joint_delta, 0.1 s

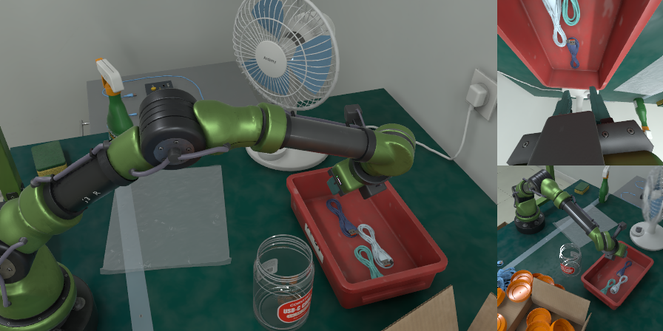R joints 15 48 15 64 4 84 38, 553 61 893, 6 60 -79, -97 -15 -18, 36. Camera 198 -542 1490, 21 74 -64, 96 -28 0

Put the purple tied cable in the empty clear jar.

R476595485386509571582500
